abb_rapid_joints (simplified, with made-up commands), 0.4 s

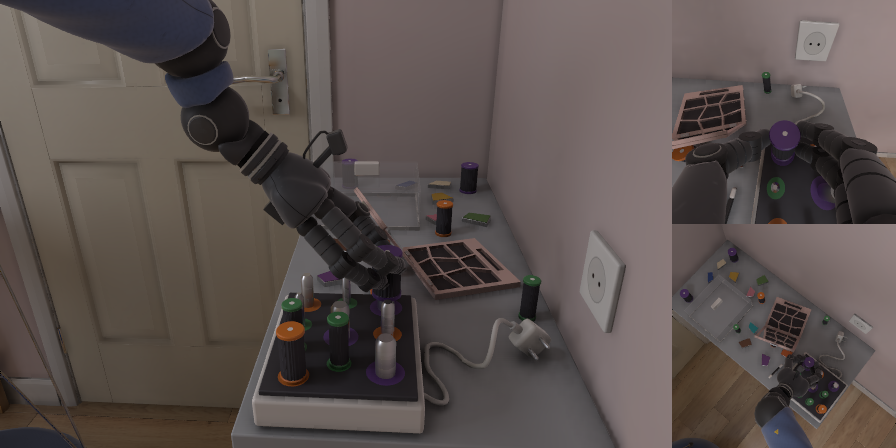R joints 115 36 -126 116 -55 -37 -102, 879 -201 119, 73 -6 -68, -9 -100 0, 29, tips 0 -27 177, 15 25 179, -15 25 178. Torso joints 572. Base. Camera 833 -799 441, -2 91 -41, 100 0 -3
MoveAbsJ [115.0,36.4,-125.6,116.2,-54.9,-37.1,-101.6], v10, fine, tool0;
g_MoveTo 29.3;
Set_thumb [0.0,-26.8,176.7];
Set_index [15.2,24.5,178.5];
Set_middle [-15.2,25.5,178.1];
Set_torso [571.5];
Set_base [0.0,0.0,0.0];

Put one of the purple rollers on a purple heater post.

MoveAbsJ [111.3,37.7,-123.0,115.8,-55.2,-39.8,-103.3], v60, fine, tool0;
g_MoveTo 14.8;
Set_thumb [0.0,-18.8,174.7];
Set_index [15.2,17.5,176.5];
Set_middle [-15.2,19.4,177.1];
